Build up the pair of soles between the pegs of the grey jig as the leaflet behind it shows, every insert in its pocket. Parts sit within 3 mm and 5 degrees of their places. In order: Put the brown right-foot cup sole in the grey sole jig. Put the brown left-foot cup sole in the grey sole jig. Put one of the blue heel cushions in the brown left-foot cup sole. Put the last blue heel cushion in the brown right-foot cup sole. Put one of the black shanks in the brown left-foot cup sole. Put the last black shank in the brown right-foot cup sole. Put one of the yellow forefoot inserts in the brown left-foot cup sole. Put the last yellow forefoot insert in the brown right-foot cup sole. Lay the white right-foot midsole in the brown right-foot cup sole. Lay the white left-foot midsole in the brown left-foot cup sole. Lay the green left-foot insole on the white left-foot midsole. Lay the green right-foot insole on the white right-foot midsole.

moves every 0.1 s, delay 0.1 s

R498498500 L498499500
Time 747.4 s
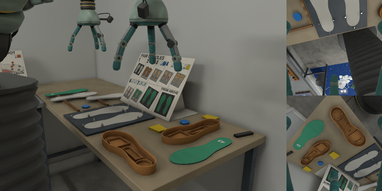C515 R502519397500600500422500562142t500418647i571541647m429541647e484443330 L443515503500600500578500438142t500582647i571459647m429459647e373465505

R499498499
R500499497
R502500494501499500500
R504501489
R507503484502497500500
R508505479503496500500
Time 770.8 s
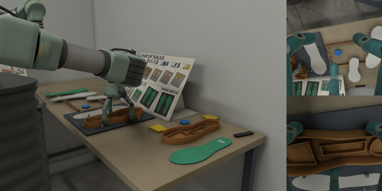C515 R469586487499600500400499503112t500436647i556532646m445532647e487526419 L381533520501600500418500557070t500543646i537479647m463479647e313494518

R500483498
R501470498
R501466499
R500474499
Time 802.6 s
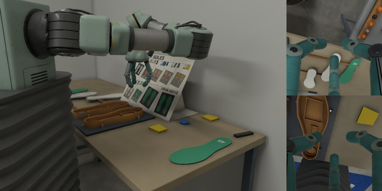C515 R497550487497600503519503402046t500469646i527515647m474515647e538507429 L344533527500600500401500513029t500523646i520489647m481489647e284494494

R577499498499555502500
R577500498499553502500
R577504499499546501500
R575511499500537501500
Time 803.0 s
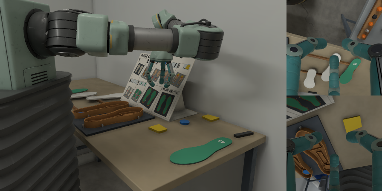C515 R521550486496600503463502407046t500469646i527515647m474515647e541507418 L344533527500600500401500513029t500523646i520489647m481489647e284494494

R567526500500525500500
R556541501
R538556501500506499500
R522565502
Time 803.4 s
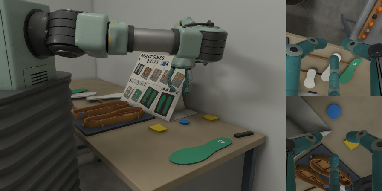C515 R540561487496600504443501418046t500469646i527515647m474515647e541509414 L344533527500600500401500513029t500523646i520489647m481489647e284494494

R509563501
R502554501
R499535500
R498518500
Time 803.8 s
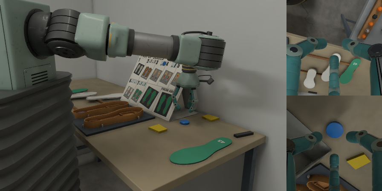C515 R543579487497600503443501418046t500469646i527515647m474515647e541515415 L344533527500600500401500513029t500523646i520489647m481489647e284494494

hold
hold
hold
hold
hold
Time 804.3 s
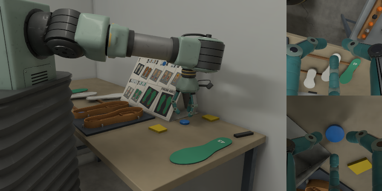C515 R543581487497600504443502418046t500469646i527515647m474515647e540515415 L344533527500600500401500513029t500523646i520489647m481489647e284494494

hold
R498498499
hold
R498498500
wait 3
R499509498
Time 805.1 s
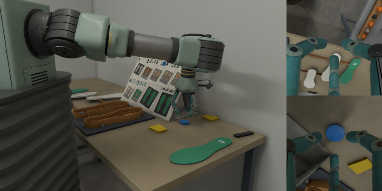C515 R542581488497600504443502418046t500469646i527515647m474515647e540515415 L344533527500600500401500513029t500523646i520489647m481489647e284494494

R499519498
R498525498
R498523499
R498515500
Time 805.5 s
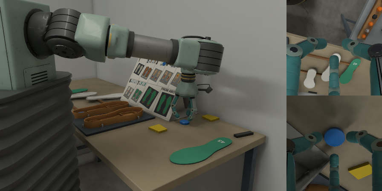C515 R542588488497600504443501418046t500469646i527515647m474515647e540518415 L344533527500600500401500513029t500523646i520489647m481489647e284494494

hold
hold
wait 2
Rt500508501i492496500m508495500
Rt500511500i489494500m511493500
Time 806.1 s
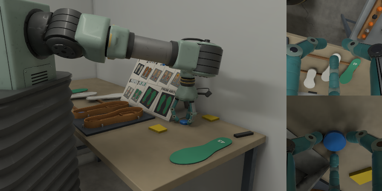C515 R542589488497600504443502418045t500469646i527515647m474515647e540519416 L344533527500600500401500513029t500523646i520489647m481489647e284494494

Rt500512500i489494500m511494500
Rt500503499i497498498m504498498
Rt500503498i494496496m506497496
Ri495497496m505497496
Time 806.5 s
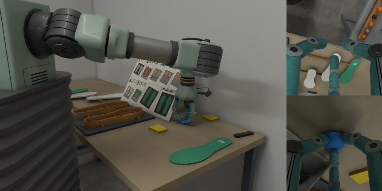C515 R542589488497600504443502418026t500480646i519511646m482510647e540519416 L343533527500600500401500513029t500523646i520489647m481489647e284494494

Rt500501499i497498499m504498498
Rt500502499i497498499m505498498
Ri496498499
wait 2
R500496499
R500490498
R500475498
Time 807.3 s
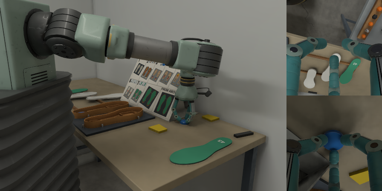C515 R542589488497600504443501418025t500479646i518510646m482510646e540519415 L344533527500600500401500513029t500523646i520489647m481489647e284494494

R500458497i496498498m505497498
R494444495
R485437492
R469442487500499500500
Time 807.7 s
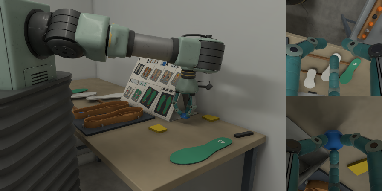C515 R542577487497600504443502418025t500479646i518510646m482510646e541513413 L344533527500600500401500513029t500523646i520489647m481489647e284494494

R453454483500496500500
R441470480500485500500
R435483479500473499500
R437492480499461498500
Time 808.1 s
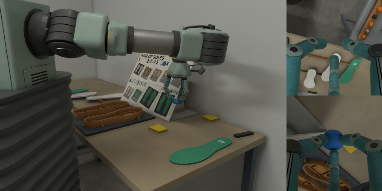C515 R528563482497600504449502414025t500479646i518510645m482510646e542509410 L344533527500600500401500513029t500523646i520489647m481489647e284494494

R441496482499453498500
R444498485499449498500
R446499487499447498500
R446499490499447499500
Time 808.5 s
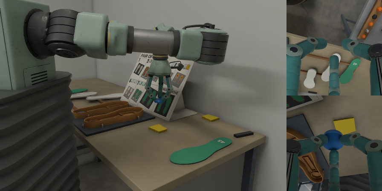C515 R510562477499600503495503400025t500479646i518510646m482510646e541510414 L344533527500600500401500513029t500523646i520489647m481489647e284494494

R446499492499447499500
R446499494499447499500
R446499496499447499500
R446499498499447499500
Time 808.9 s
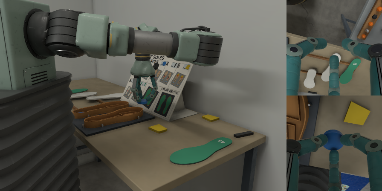C515 R493562475499600501550501414025t500479646i518510645m482510646e539512424 L344533527500600500401500513029t500523646i520489647m481489647e284494494

R446499501498447499500
R446498503498447500500
R446498505498447500500
R446499505498447500500
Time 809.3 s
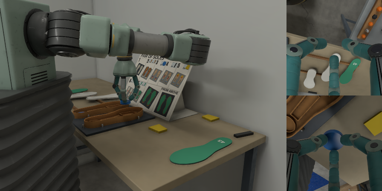C515 R476562476500600499589499455025t500479646i518510645m482510646e534513441 L343533527500600500401500513029t500523646i520489647m481489647e284494494

R447501505498447500500
R447505505498447500500
R449510505498448501500
R453522504498450501500
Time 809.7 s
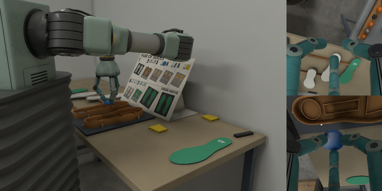C515 R460563478502600497599498510025t500479646i518510645m482510646e523512459 L343533527500600500401500513029t500523646i520489647m481489647e284494494

R460535502498455501500
R473542500499466501500e477523519
R486542499499479501500e487527506
R495530498
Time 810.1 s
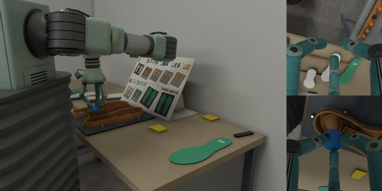C515 R448574479503600496584500553025t500479646i518510645m482510646e515517468 L343533527500600500401500513029t500523646i520489647m481489647e284494494

R499517498500496501500
hold
hold
hold
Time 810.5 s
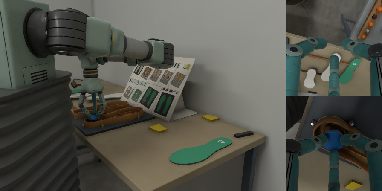C515 R447580479502600496581501558025t500479646i518510645m482510646e514520467 L343533527500600500401500513029t500523646i520489647m481489647e284494494

hold
R501499499
hold
R502500499
hold
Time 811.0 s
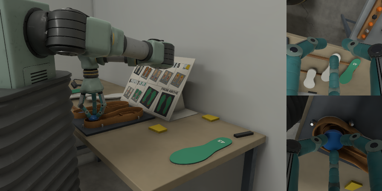C515 R447580479502600496581501558025t500479646i518510645m482510646e515520467 L343533527500600500401500513029t500523646i520489647m481489647e284494494

R502500499
hold
hold
hold
R501503498501500501500
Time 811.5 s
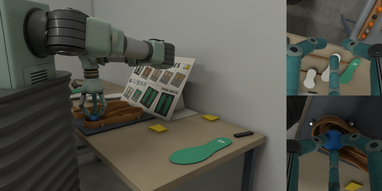C515 R448580479502600496581501558025t500479646i518510645m482510646e515520466 L343533527500600500401500513029t500523646i520489647m481489647e284494494

R501507498502500501500
R501510498
R500510498
R500507499
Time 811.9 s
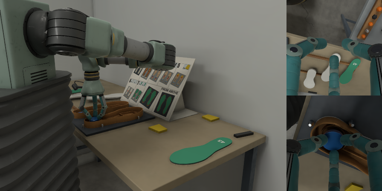C515 R448583479501600497581500558025t500479646i518510645m482510646e515522465 L343533527500600500401500513029t500523646i520489647m481489647e284494494

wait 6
R500499498
hold
hold
R500499499
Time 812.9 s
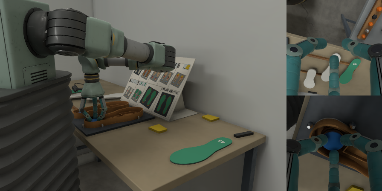C515 R448584479501600498581500558025t500479646i518510645m482510646e515523465 L343533527500600500401500513029t500523646i520489647m481489647e284494494

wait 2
Ri497499499m504498498
Rt500500499i499500500m501500499
R500496499t500498500i502502500m498502500
R500493499t500497501i503502501m496502501
R500485499m496502501
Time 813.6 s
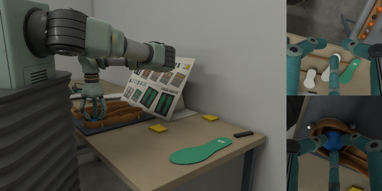C515 R448584479501600498581500558027t500478646i519511646m482511646e515523465 L343533527500600500401500513029t500523646i520489647m481489647e284494494

R500476499
R500474499
R500480499
hold
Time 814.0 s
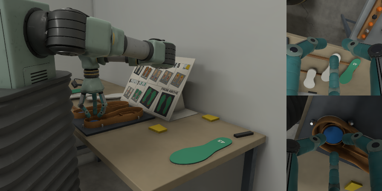C515 R448577479501600498581500558032t500476647i521512646m479512647e516518466 L343533527500600500401500513029t500523646i520489647m481489647e284494494

hold
hold
hold
R500482499500501500500t500504500i497498500m504498500
